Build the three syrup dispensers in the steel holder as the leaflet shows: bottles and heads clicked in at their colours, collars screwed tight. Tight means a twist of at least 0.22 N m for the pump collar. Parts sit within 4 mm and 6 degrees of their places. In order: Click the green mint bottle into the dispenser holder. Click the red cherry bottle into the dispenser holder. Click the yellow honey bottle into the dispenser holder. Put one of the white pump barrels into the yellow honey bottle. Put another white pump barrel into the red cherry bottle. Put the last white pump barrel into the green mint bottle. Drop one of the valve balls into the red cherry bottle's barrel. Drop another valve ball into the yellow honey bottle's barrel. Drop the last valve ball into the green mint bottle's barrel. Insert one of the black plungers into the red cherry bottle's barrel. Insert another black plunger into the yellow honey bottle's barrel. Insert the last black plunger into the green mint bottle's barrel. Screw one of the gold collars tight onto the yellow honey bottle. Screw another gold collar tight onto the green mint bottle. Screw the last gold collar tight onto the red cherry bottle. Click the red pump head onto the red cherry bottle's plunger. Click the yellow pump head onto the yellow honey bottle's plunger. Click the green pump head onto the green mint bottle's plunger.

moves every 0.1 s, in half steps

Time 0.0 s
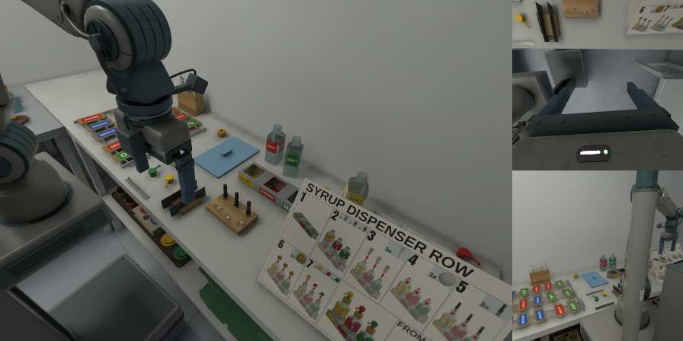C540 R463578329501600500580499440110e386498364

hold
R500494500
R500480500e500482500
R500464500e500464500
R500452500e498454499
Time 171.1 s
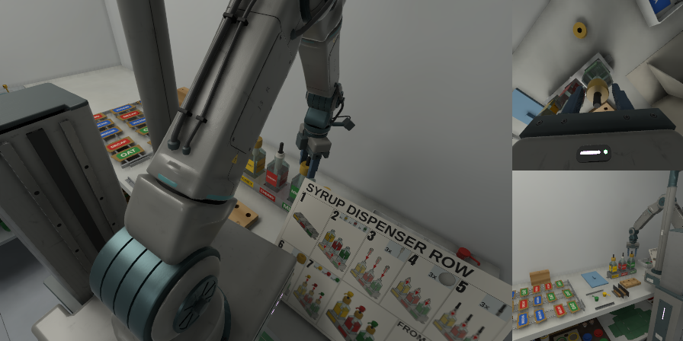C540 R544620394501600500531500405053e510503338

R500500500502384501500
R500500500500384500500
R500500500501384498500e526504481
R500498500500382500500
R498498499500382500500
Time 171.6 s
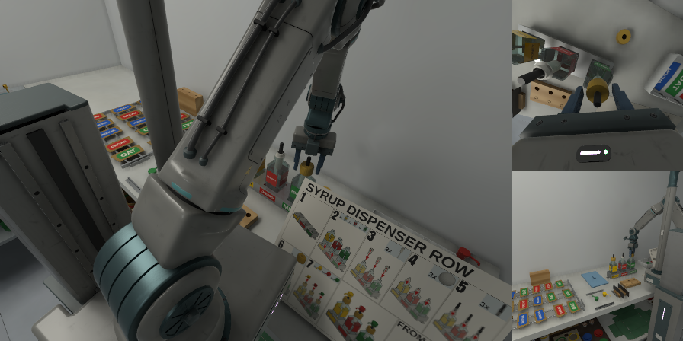C540 R544620394500600501599500484053e518504332

R500500500502384501500
R500502497500384500500
R501500498500382500500
R500500500500382500500
R500500500502384501500
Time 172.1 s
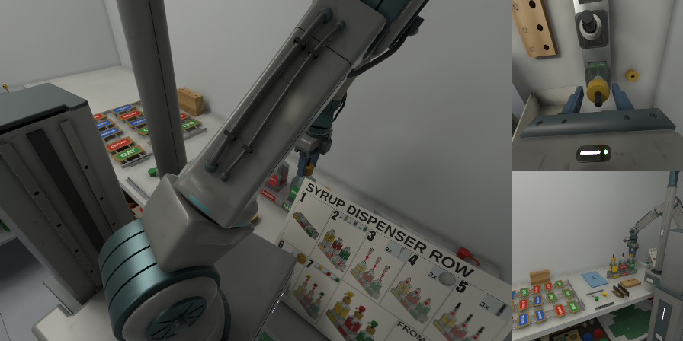C540 R544620394500600501560500580053e528507326

R500500500502384501500
R498500499500384500500
R498500499500382500500
R500500500502382501500
R500500500502384501500
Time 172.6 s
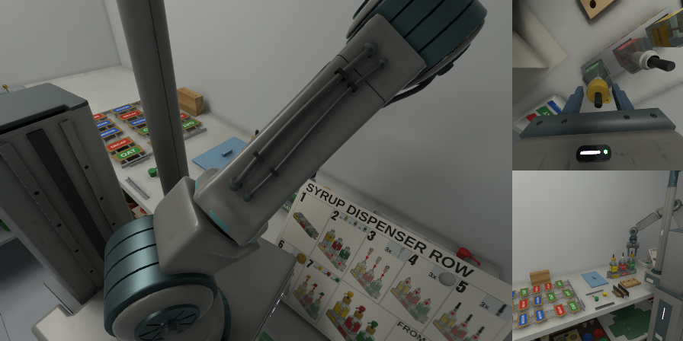C540 R544620394499600500457500590053e539513320

R500500500501384498500
R498500499501382498500
R498500499500390500500
R501500498500432500500
R500500500500476500478
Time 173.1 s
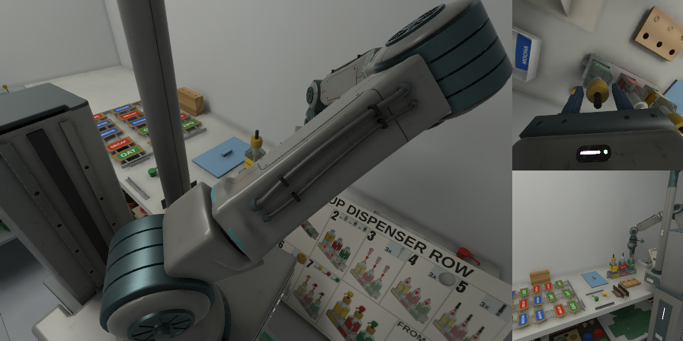C540 R544620393500600500402500518053e546520316

hold
R500500500
hold
R500500500500508500500
R500502500500548500490
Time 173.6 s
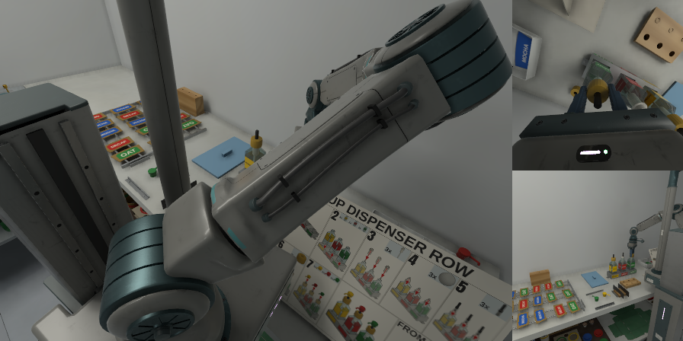C540 R544620393500600500403500523039e546520316

R500502500500590500500
R500504500500610500500
R500504500500614500500
R500504500500616500500
R500504500500616500500
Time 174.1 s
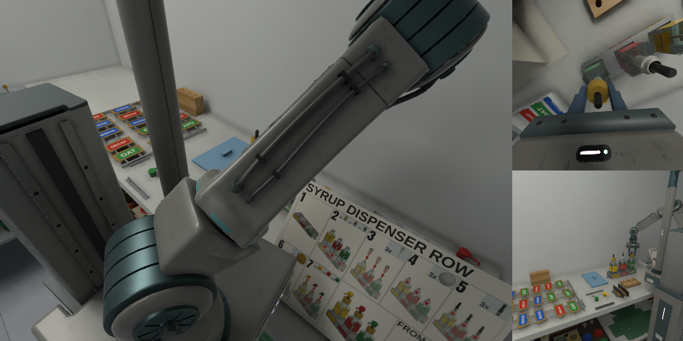C540 R544620394500600500469500595039e538513321

R501504498500616500500
R501504498500616500500
R501504498500614500500
R501504498500614500500
R501504498500616500500
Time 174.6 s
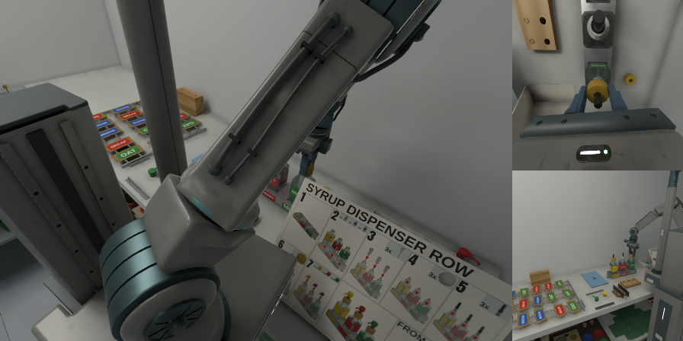C540 R544620394500600501568499573039e529508326

R500504500500616500500
R498504499497616500500
R500504497497614500500
R500504497500614500500
R500504497500616500500
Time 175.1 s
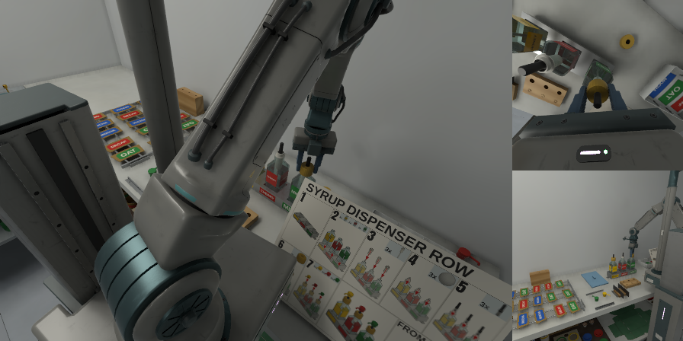C540 R544621394500600502597500476039e520504331

R498504499499616502500
R498504499499616502500
R498504499499614502500
R498504499499614502500
R498504499499616502500
